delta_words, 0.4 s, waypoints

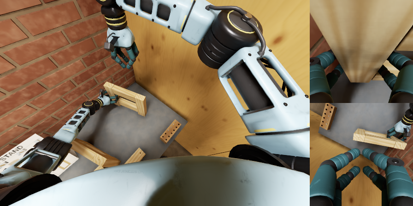R -112 294 369, 0 100 0, -98 0 21, 3, tips 19 -10 132, 19 9 131, -19 10 131, -19 -10 132. L -319 680 475, 33 51 80, 92 2 -39, 56, tips 18 36 130, 19 -36 131, -19 -37 131, -19 35 131. Base. Camera 1597, 0 86 51, 100 0 0

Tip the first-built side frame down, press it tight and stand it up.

R right 1 up 1 near 2 tipaway 0 open 1i500500500m500500500r500500500 L right 10 up 60 near 10 tipaway 9 cw 6 tipleft 3 close 16t501471492i500540486m500543485r500460485 B500500500
